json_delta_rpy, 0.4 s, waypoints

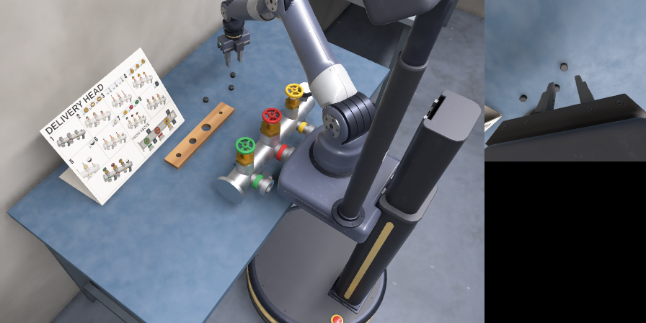R 601 -212 887, -1 -1 -100, -37 -93 1, 40. Base. Camera -166 812 2026, 33 -48 -81, -81 -59 2

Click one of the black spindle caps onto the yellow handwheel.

{"arm": {"position": {"x": 11.1, "y": -4.8, "z": -29.9}, "rotation": {"roll": -0.1, "pitch": -0.6, "yaw": 0.5}}, "base": {"forward": 0.1, "left": -0.1, "turn_left": 0.0}}
